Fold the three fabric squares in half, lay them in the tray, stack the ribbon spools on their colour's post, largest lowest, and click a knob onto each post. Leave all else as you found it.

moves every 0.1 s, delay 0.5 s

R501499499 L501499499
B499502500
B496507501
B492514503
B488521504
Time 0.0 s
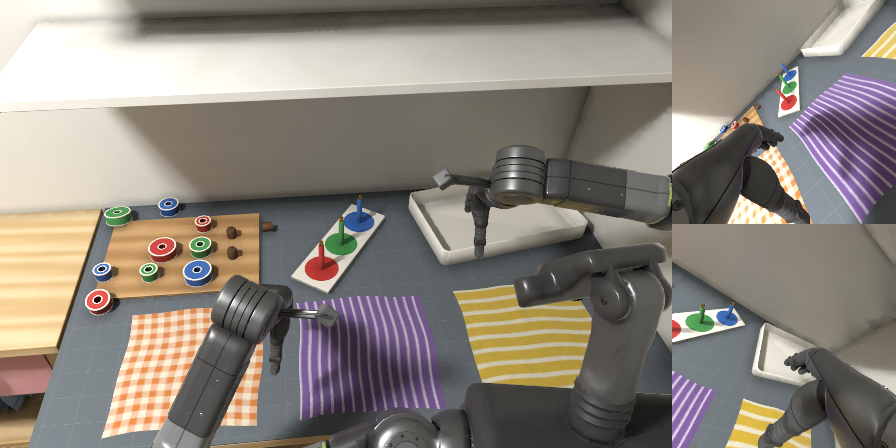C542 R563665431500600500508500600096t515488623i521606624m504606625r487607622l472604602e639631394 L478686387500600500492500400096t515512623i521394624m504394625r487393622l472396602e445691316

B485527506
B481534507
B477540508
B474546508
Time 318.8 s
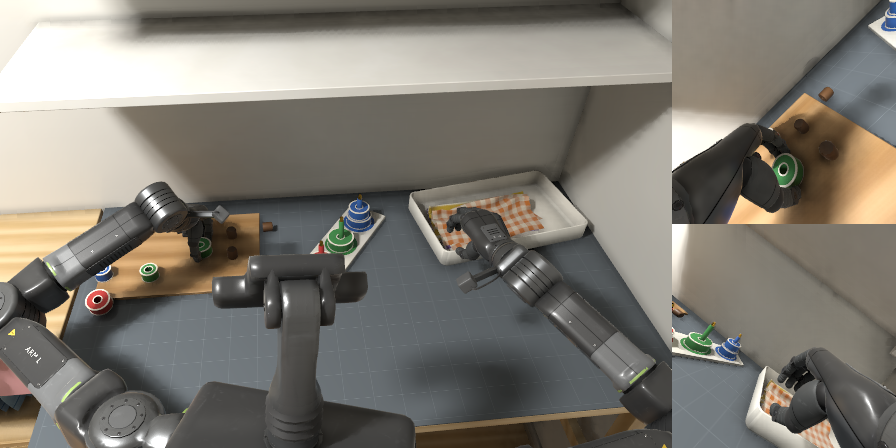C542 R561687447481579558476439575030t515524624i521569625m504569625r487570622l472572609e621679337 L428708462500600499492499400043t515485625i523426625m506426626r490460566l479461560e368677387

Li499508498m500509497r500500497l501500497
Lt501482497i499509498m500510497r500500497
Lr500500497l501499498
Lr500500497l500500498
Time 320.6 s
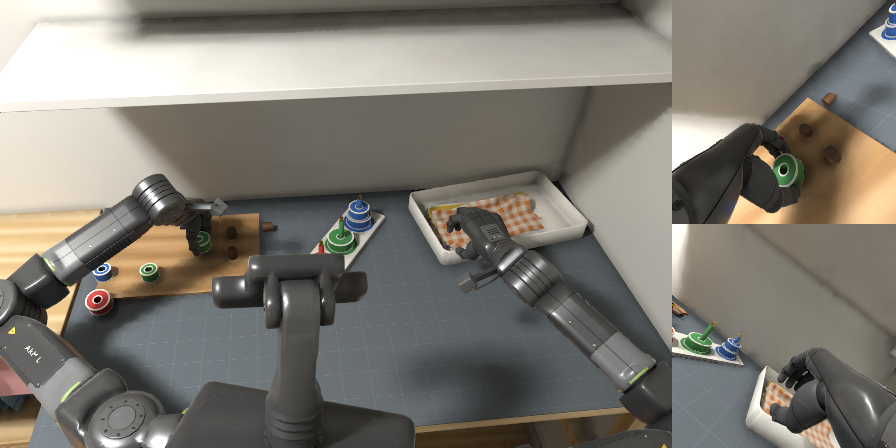C542 R561687447481579558476439575030t515524624i521569625m504569625r487570622l472572609e621679337 L429700462500600500492500400040t515483624i524428625m506428625r490459557l478458551e370674389

L547488503
L547489503
L547491502e538489522
L548492502e539489520
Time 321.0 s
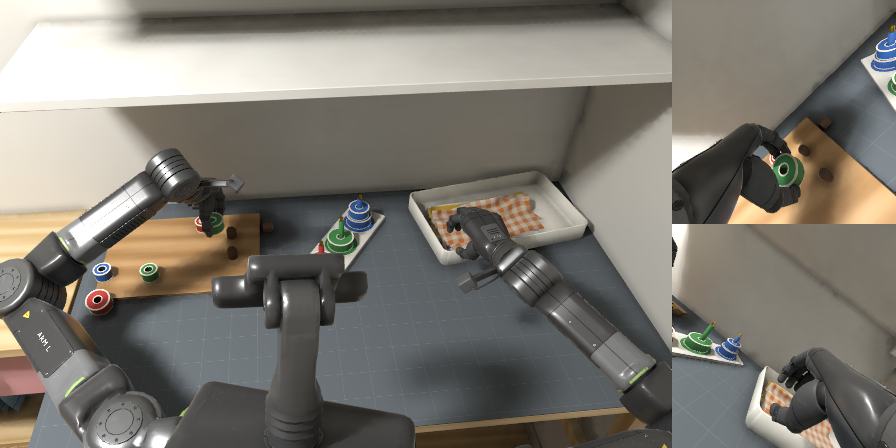C542 R561687447481579558476439575030t515524624i521569625m504569625r487570622l472572609e621679337 L441689463500600500492500400040t515483624i524428625m506428625r490458556l478458551e379669399

L547493502e538490517
L547494503e541491516
L547495503e542492514
L547497503e543494512
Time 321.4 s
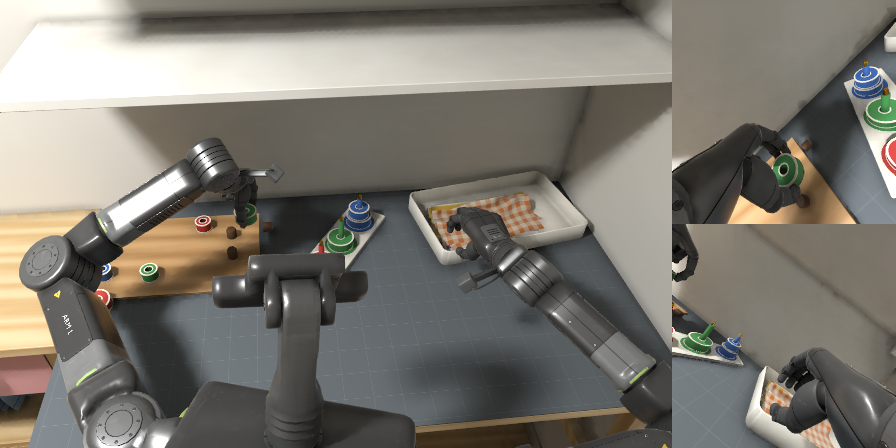C542 R561687447481579558476439575030t515524624i521569625m504569625r487570622l472572609e621679337 L459685465500600500492500400040t515483624i524428625m506428625r490458556l478458551e393666408

L548499503e544495510
L546502503e543497508
L545506503e543499506
L535506503
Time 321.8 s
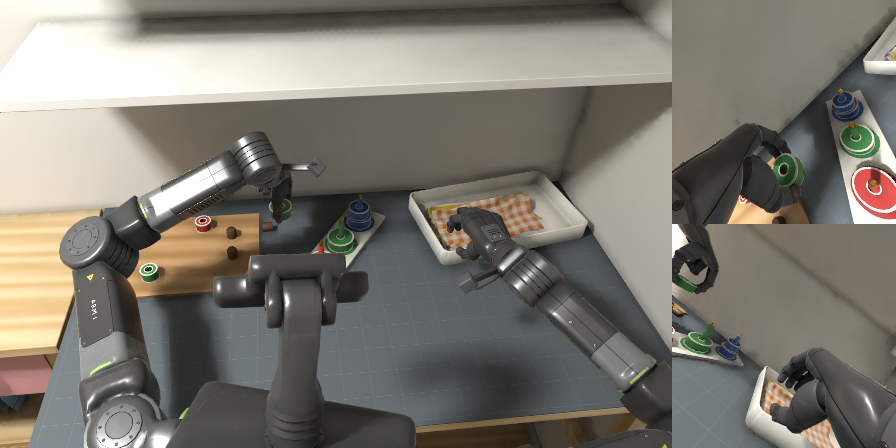C542 R561687447481579558476439575030t515524624i521569625m504569625r487570622l472572609e621679337 L477683466500600500492500400040t515483624i524428625m506428625r490458556l478458551e408662414

L525505502
L511502501
hold
L499499499
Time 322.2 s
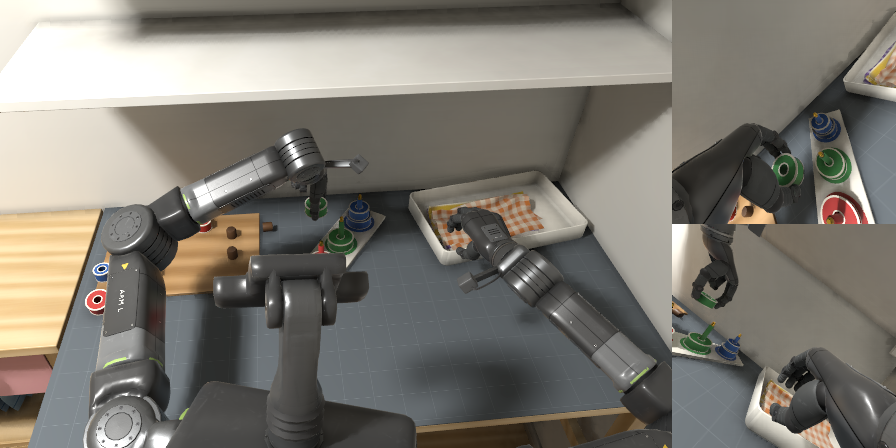C542 R561688447481579558476439575030t515524624i521569625m504569625r487570622l472572609e621679337 L495684467500600500492500400040t515483624i524428625m506428625r490458556l478458551e424660417

hold
hold
hold
hold
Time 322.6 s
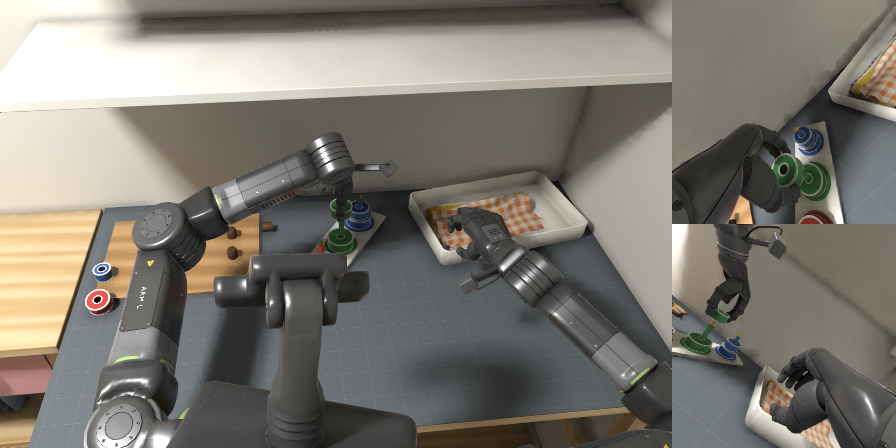C542 R561688447481579558476439575030t515524624i521569625m504569625r487570622l472572609e621679337 L504686468500600500492500400040t515483624i524428625m506428625r490458556l478458551e430660417

L497499500
hold
hold
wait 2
L499501499
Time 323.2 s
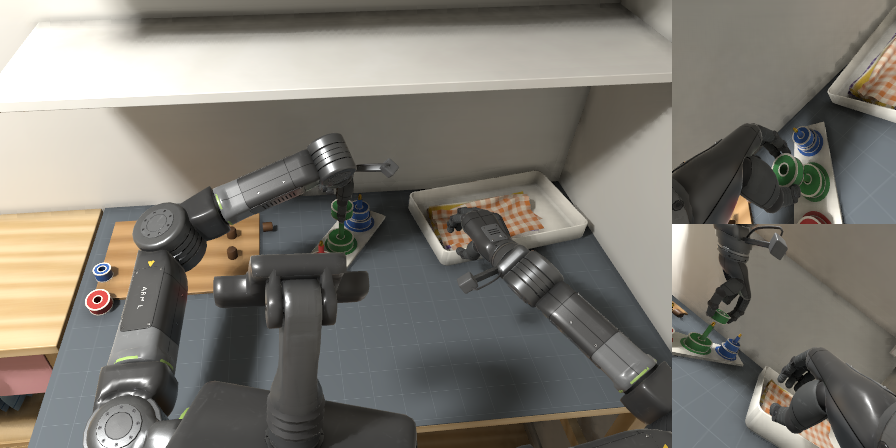C542 R561687447481579558476439575030t515524624i521569625m504569625r487570622l472572609e621679337 L504686468500600500492500400040t515483624i524428625m506428625r490458556l478458551e430660417

L500504499
L499506499
L499506499
L499505499
L499505499t500481496m500509498r500499500
L499505499
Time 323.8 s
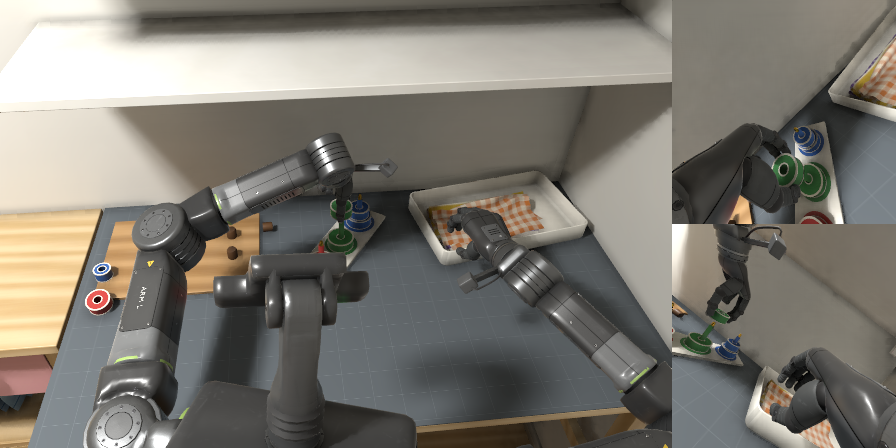C542 R561687447481579558476439575030t515524624i521569625m504569625r487570622l472572609e621679337 L504686468500600500492500400040t515483624i524428625m506428625r490458556l478458551e430661417

L499505499
L499505499
L499506499
L499506499
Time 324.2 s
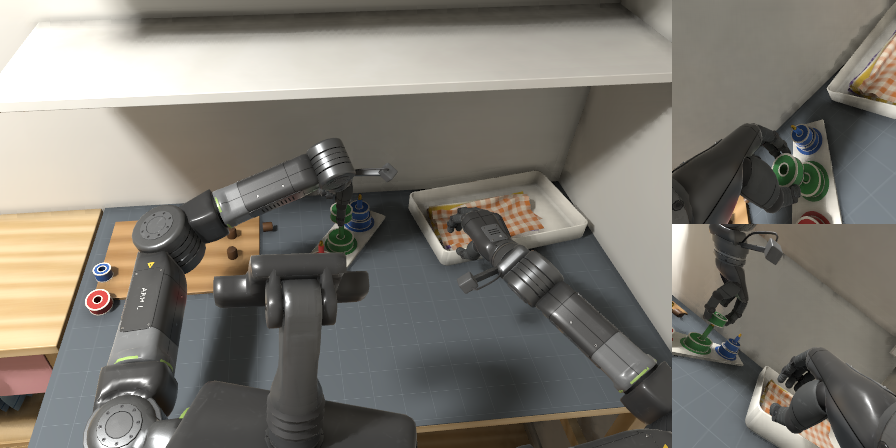C542 R561687447481579558476439575030t515524624i521569625m504569625r487570622l472572609e621679337 L504689468500600500492500400040t515483624i524428625m506428625r490458556l478458551e430662418

L499506499
L499505499
L499505499
L499505500
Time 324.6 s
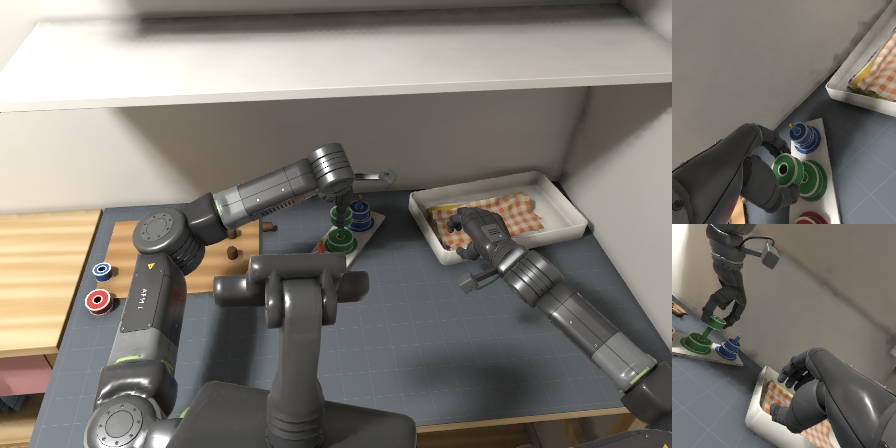C542 R561687447481579558476439575030t515524624i521569625m504569625r487570622l472572609e621679337 L504691468500600500492500400039t514482624i524428625m506428626r490457556l478458551e429664418

L498505500t502482497i499509498
L498506499
L499506499
L499506499
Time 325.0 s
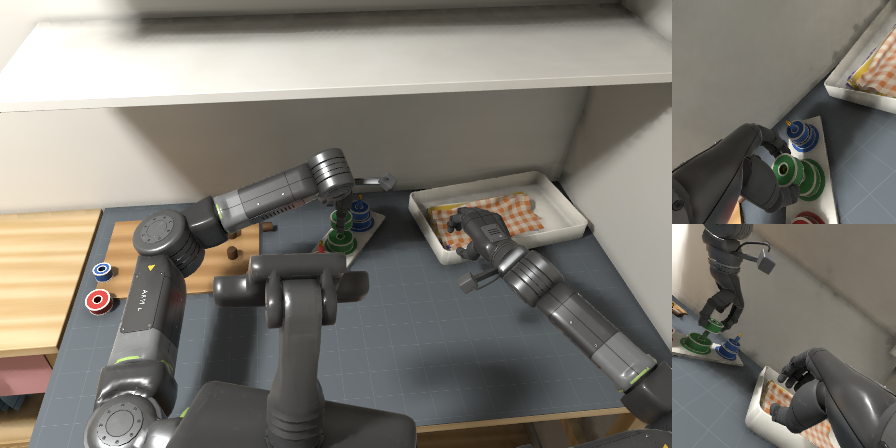C542 R561687447481579558476439575030t515524624i521569625m504569625r487570622l472572609e621679337 L504694468500600500492500400039t514482624i524428625m506428626r490457556l478458551e429665418

L499505499
L499505499
L499505499
L499505499
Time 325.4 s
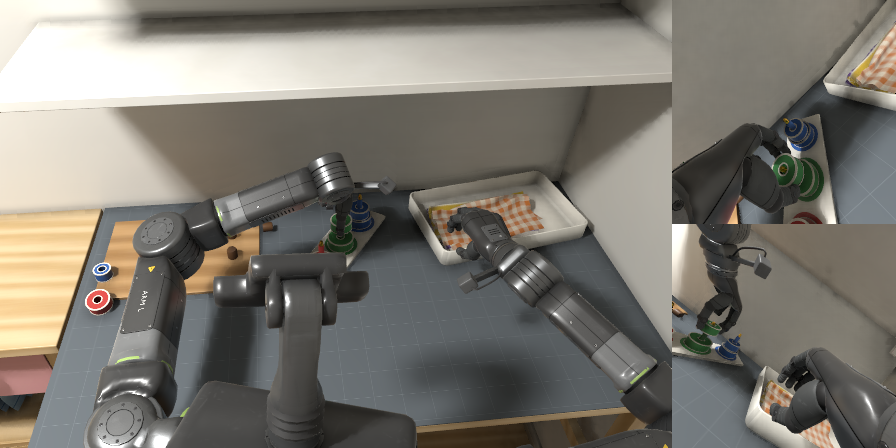C542 R561687447481579558476439575030t515524624i521569625m504569625r487570622l472572609e621679337 L504696468500600500492500400039t515483624i524428625m506428626r490457556l478458551e428667418

L499505499
L499505500
L499505500e500500500
L499504499
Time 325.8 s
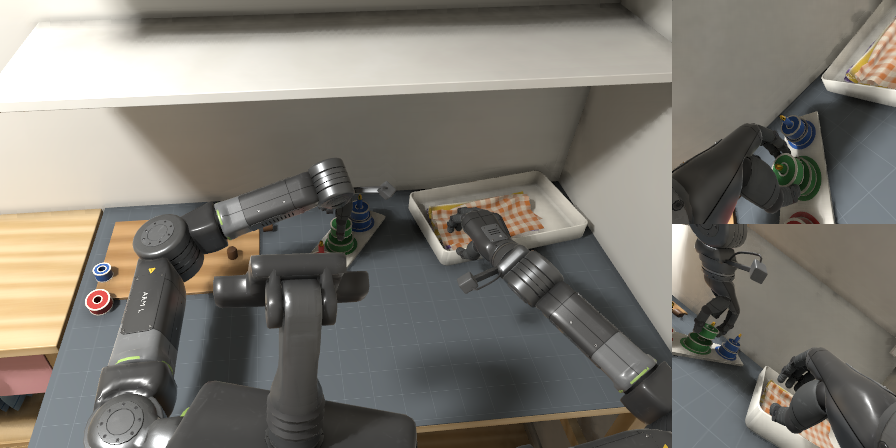C542 R561687447481579558476439575030t515524624i521569625m504569625r487570622l472572609e621679337 L504699468500600500492500400039t515483624i524428625m506428626r490457556l478458551e428668418

hold
L499500499
hold
hold
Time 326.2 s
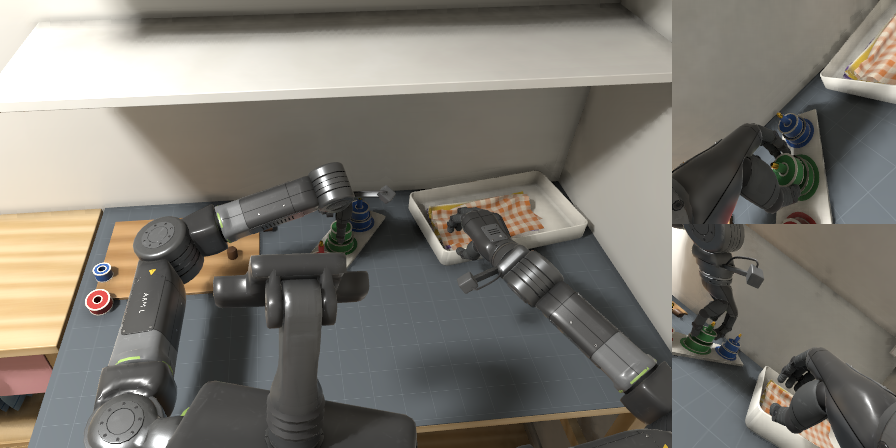C542 R561687447481579558476439575030t515524624i521569625m504569625r487570622l472572609e621679337 L504701469500600500492500400039t515483624i524428625m506428626r490457556l478458551e428669418

Lt501484498i499508499m500508498
Lt501493499i499503499m500503499
Lt500501500i500499500m500499500
Li500499500m500499500
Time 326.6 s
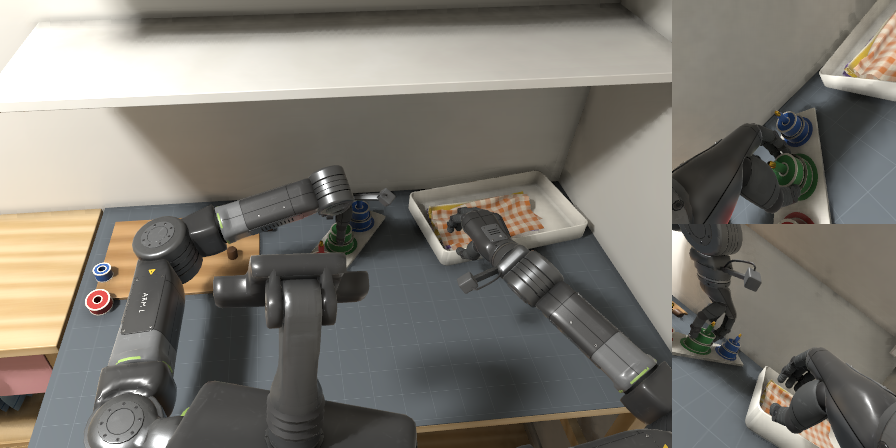C542 R561687447481579558476439575030t515524624i521569625m504569625r487570622l472572609e621679337 L504702468500600500492500400039t515483624i524428625m506428626r490457556l478458551e428669418

Lt500501500i500498500m500498500
Lt500502500i500498500m500498500
Lt500504500i500495500m500495500
Lt500508500i500491500m500490500r500502504l500501501
Lt500504500r500501504l501502505
Lr500501507
Lr500501505
Lr500501505l500500504
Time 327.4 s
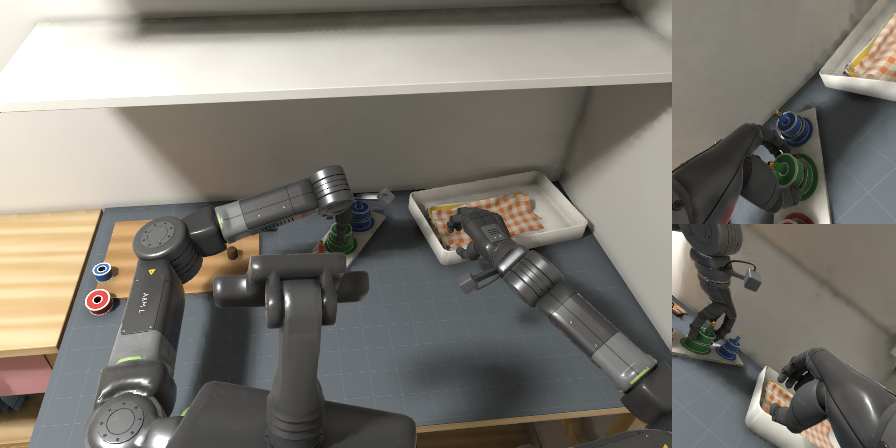C542 R561687447481579558476439575030t515524624i521569625m504569625r487570622l472572609e621679337 L504702469500600500492500400047t515487625i524424625m506424626r490457556l478458551e428669418

Lr500500502l500500504
L499494499r500500502l500501502
L499488499m500500499l501500501
L499479499
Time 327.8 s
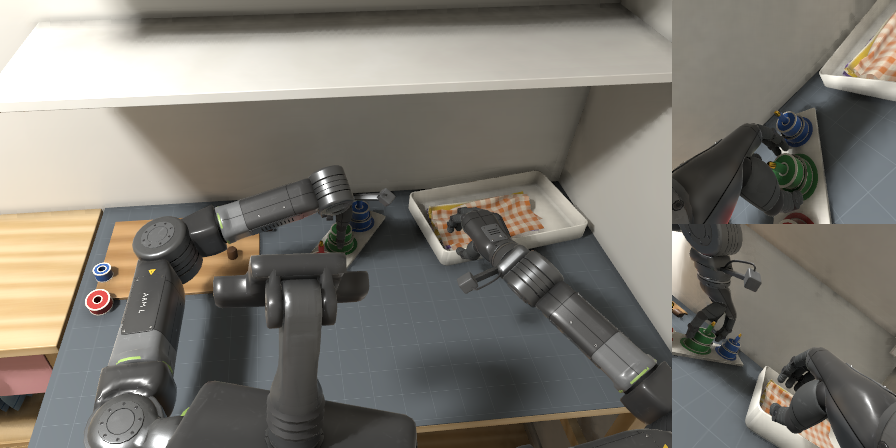C542 R561687447481579558476439575030t515524624i521569625m504569625r487570622l472572609e621679337 L504702469500600500492500400059t515491624i524417625m506416626r490459563l479460556e428669418

L499473499
L498469499
L499468499
L499473499
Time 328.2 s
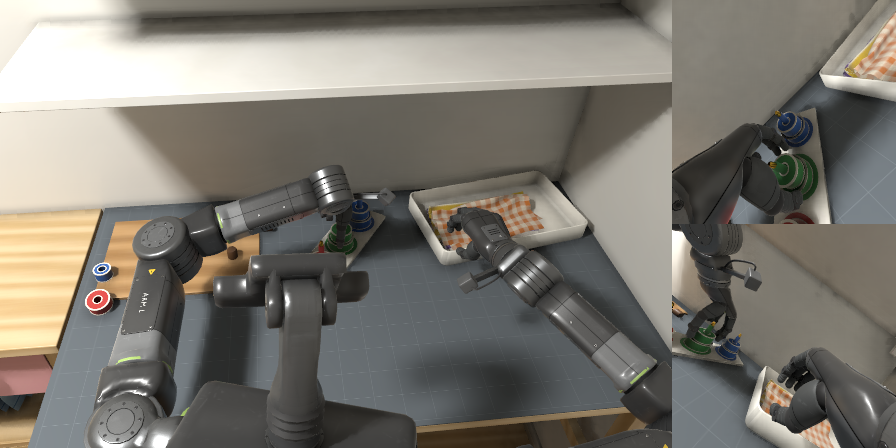C542 R561687447481579558476439575030t515524624i521569625m504569625r487570622l472572609e621679337 L504701469500600500492500400059t515491624i524417625m506416626r490460566l479461559e428668418

L499480499
L499489499
hold
hold
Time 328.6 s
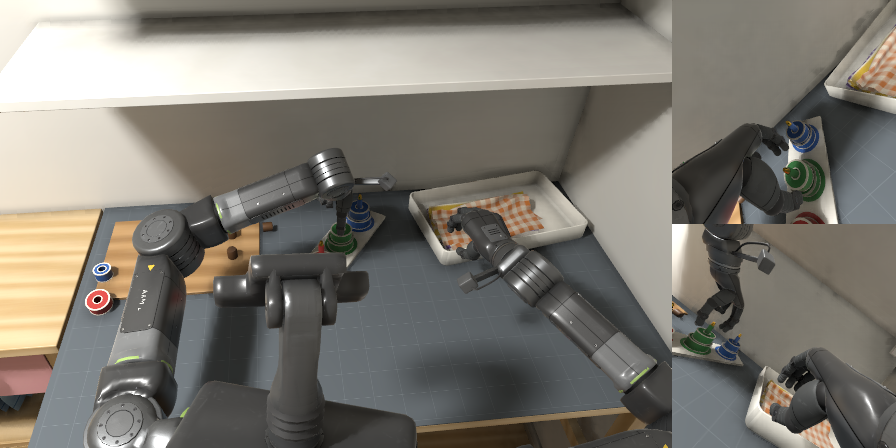C542 R561687447481579558476439575030t515524624i521569625m504569625r487570622l472572609e621679337 L504690468500600500492500400059t515491624i524417625m506416625r490460566l479461559e429663418

hold
L489497497500501500500
L478495494500502500500
L464493490499504500500e465500497
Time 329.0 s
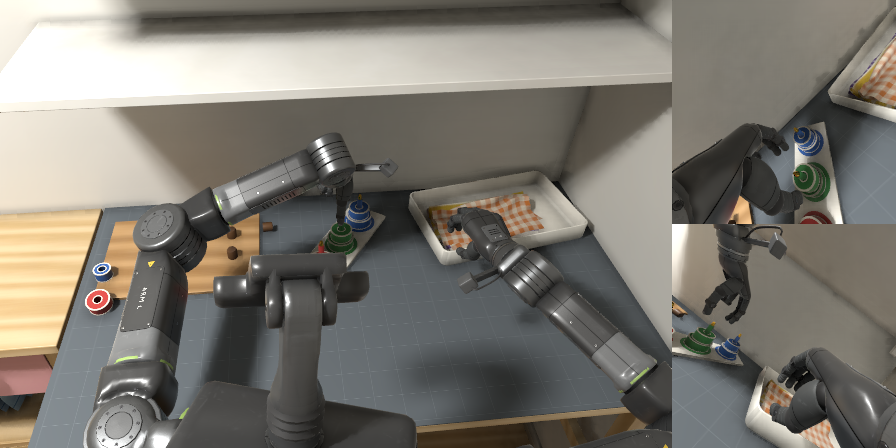C542 R561687447481579558476439575030t515524624i521569625m504569625r487570622l472572609e621679337 L504685468500600500492500400059t515491624i524417625m506416625r490460566l479461559e430661417

L455492487499506500500e455500494
L450492485500507500500
L448494483500507500500
L449497482500507500500
L449499481500508500500
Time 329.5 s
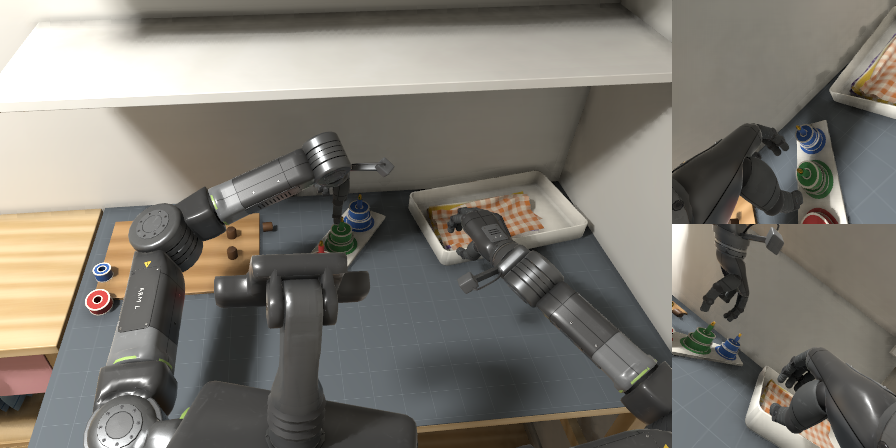C542 R561688447481579558476439575030t515524624i521569625m504569625r487570622l472572609e621679337 L499684467500600500491500400059t515491624i524417625m506416625r490460566l479461559e423661417

L449500481500508500500
L449500480500509501500e452508474
L449501480501509501500e453507470
L450502479501509501500
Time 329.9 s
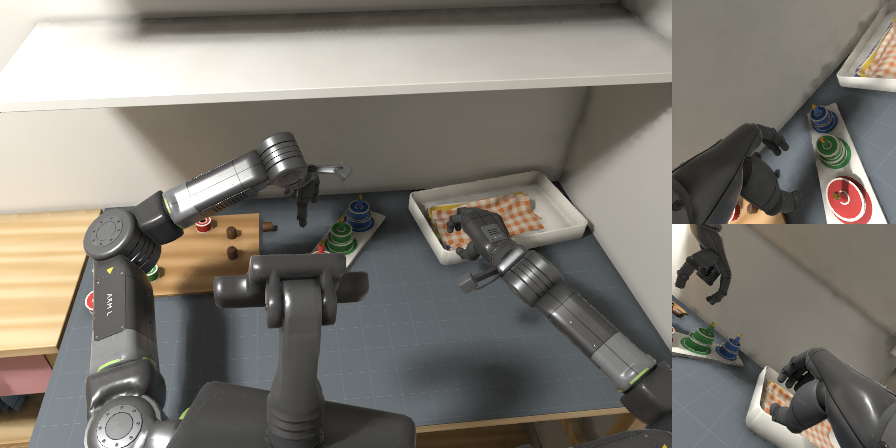C542 R561687447481579558476439575030t515524624i521569625m504569625r487570622l472572609e621679337 L481682462500600500482500402059t515491624i524417625m506416625r490460566l479461559e404663412

L451503478501509501500
L451503478501510502500
L451503478502510502500
L451503478502510502500
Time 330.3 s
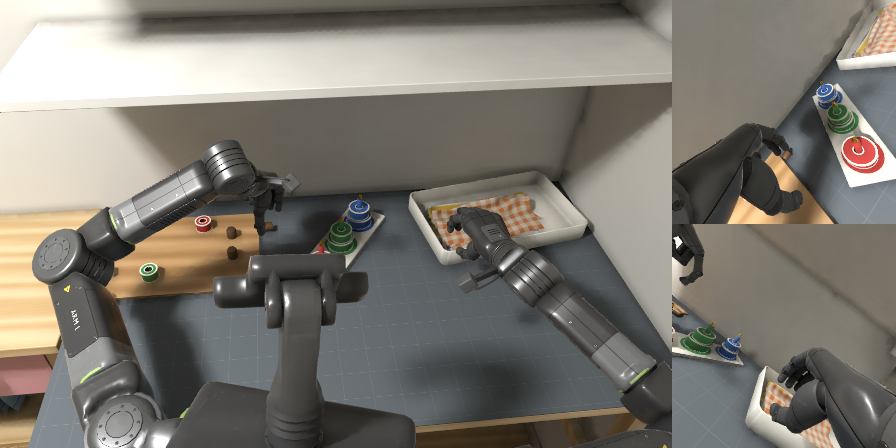C542 R561687447481579558476439575030t515524624i521569625m504569625r487570622l472572609e621680337 L462683455500600501471501404059t515491624i524417625m506416625r490460566l479461559e385666403

L452504477503510501500
L452505477503510502500
L452505477503510502500
L452505477502510502500
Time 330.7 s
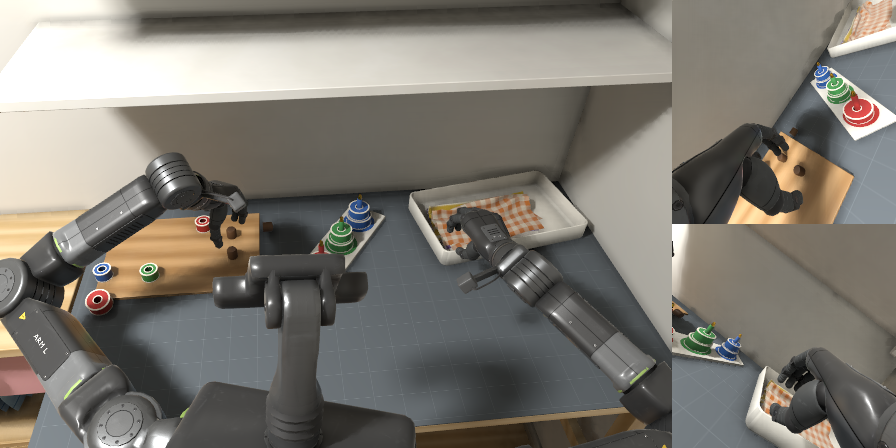C542 R561687447481579558476439575030t515524624i521569625m504569625r487570622l472572609e621680337 L443684447498600504460503409059t515491624i524417625m506416625r490460566l479461559e369670388

L452506478503510501500
L452507478503510501500
L452510479504510502500
L452513479505510502500e494501444
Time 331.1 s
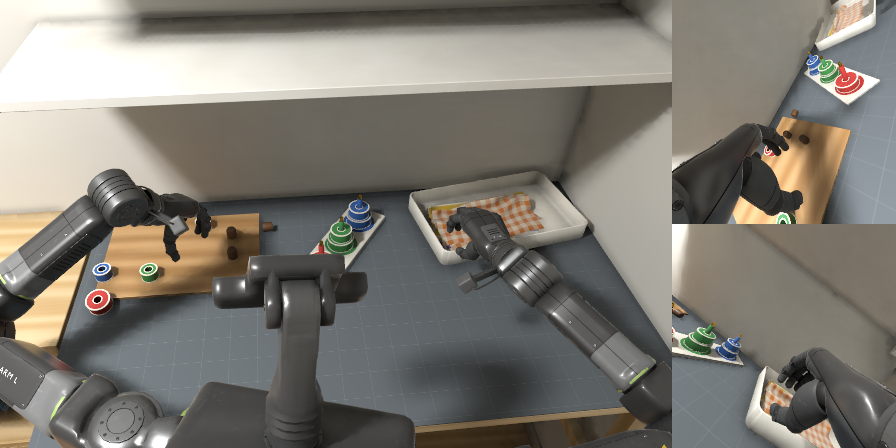C542 R561687447481579558476439575030t515524624i521569625m504569625r487570622l472572609e621680337 L425686439497600508448505415059t515491624i524417625m506416625r490460566l479461559e357673369

L453517479506510502500e498503447
L456518479506510501500
L466516483504508501500
L476511489503506501500
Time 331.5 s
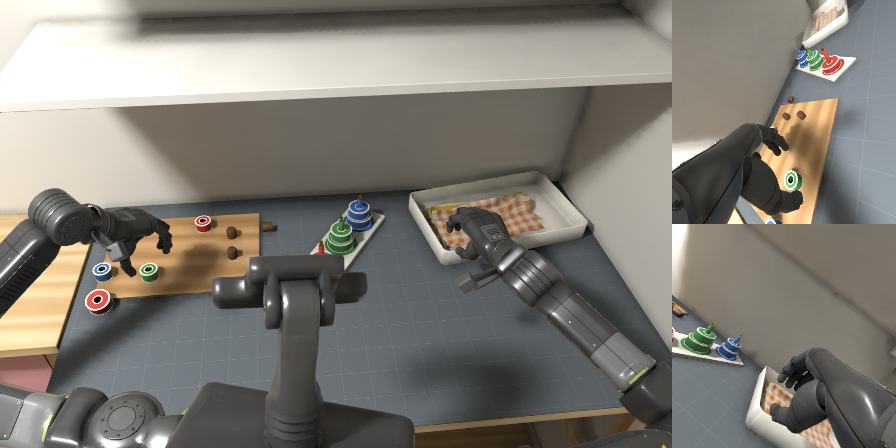C542 R561687447481579558476439575030t515524624i521569625m504569625r487570622l472572609e621680338 L407689431496599513437507423059t515491624i524417625m506416625r490460566l479461559e351673347

L488505494
hold
hold
hold
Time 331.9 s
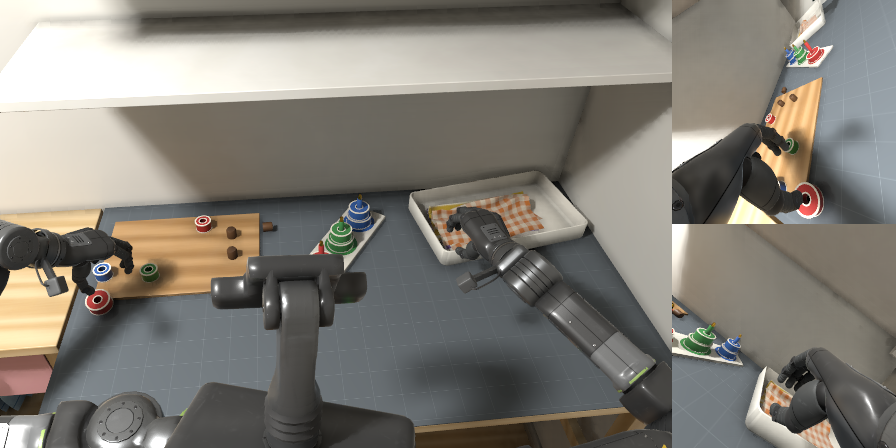C542 R561687446481579558476439575030t515524624i521569625m504569625r487570622l472572609e621679338 L390695424497598520428512432059t515491624i524417625m506416625r490460566l479461559e351674328

hold
hold
hold
L502498499
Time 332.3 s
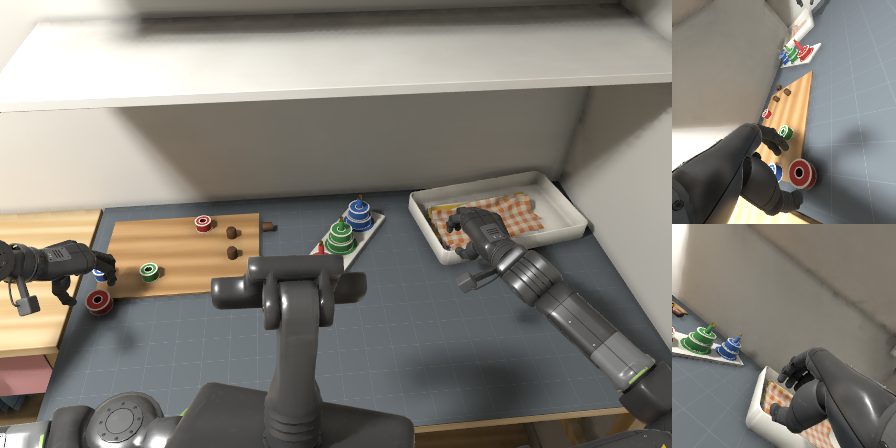C542 R561687447481579558476439575030t515524624i521569625m504569625r487570622l472572609e621679338 L385698422497597522425512435059t515491624i524417625m506416625r490460566l479461559e351675325

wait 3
L501502500
L501505500
L501510501501501500500
L500512502
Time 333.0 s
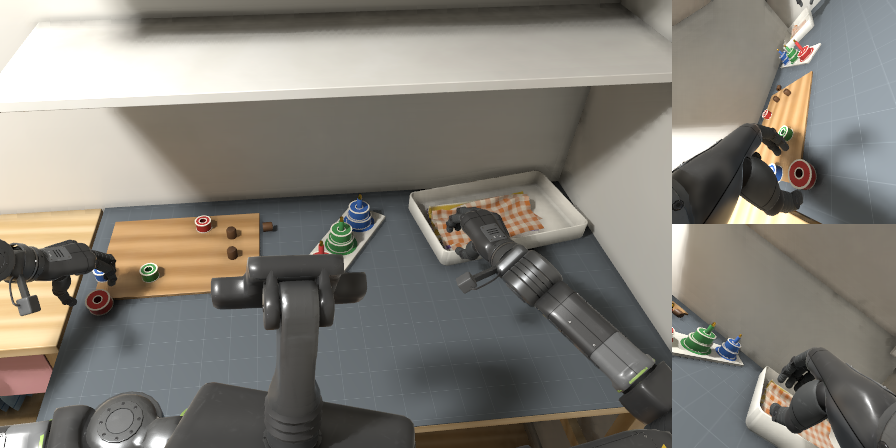C542 R561687447481579558476439575030t515524624i521569625m504569625r487570622l472572609e621679338 L385697422497597522425512435059t515491624i524417625m506416625r490460566l479461559e351674326

L500514503
L500514503
L501514502
L501513502
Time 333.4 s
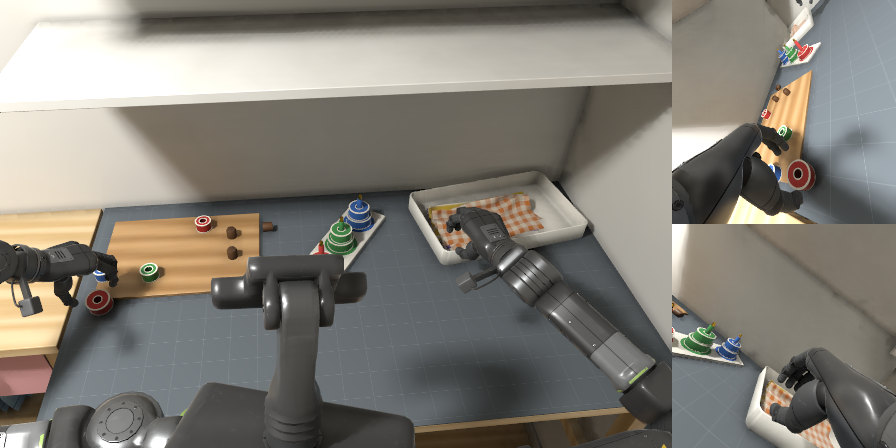C542 R561687447481579558476439575030t515524624i521569625m504569625r487570622l472572609e621679338 L385699423497597522425512435059t515491624i524417625m506416625r490460566l479461559e351674325

L501510501
L500506501
L500503500
hold
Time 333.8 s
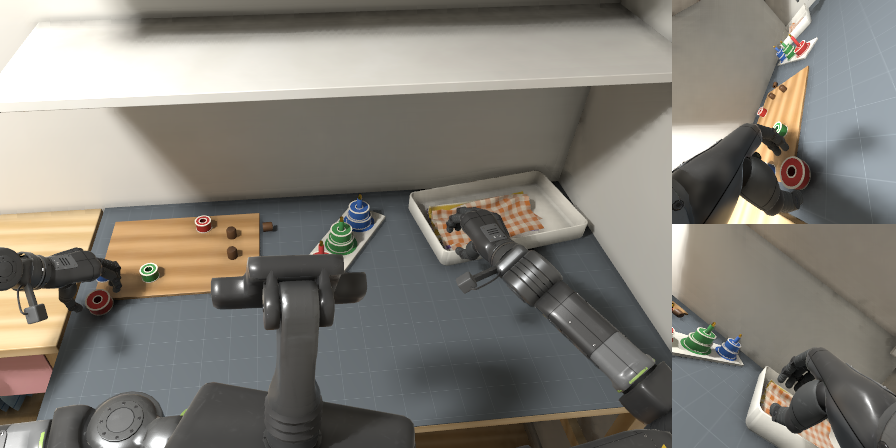C542 R561687447481579558476439575030t515524624i521569625m504569625r487570622l472572609e621679338 L385705424497597523425513436059t515491624i524417625m506416625r490460566l479461559e351674325

hold
hold
Lt500495500i500505500m500505500
hold
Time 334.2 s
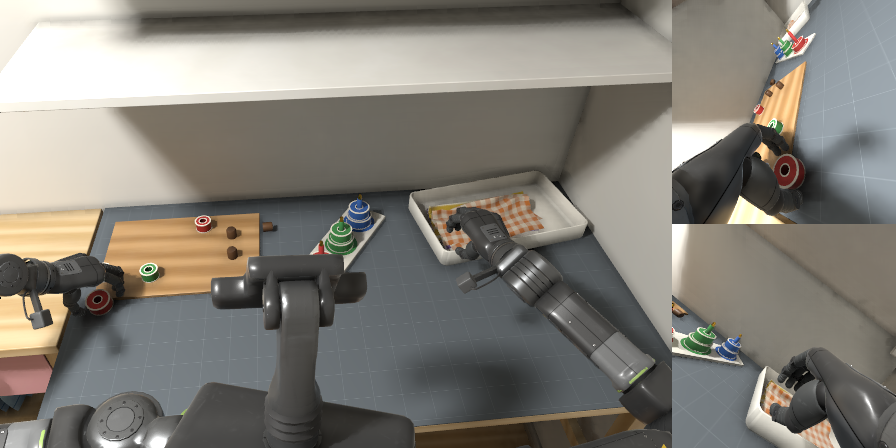C542 R561687447481579558476439575030t515524624i521569625m504569625r487570622l472572609e621679338 L385709425497597523425513436059t515491624i524417625m506416625r490460566l479461559e351674325

Lt500495500i500505500m500505500
Lt500496500i500505500m500505500
Lt500496500i500505500
Lt500496500i500505500m500504500
Lt500496500i500505500m500504500
Lt500501500i500499500m500504500
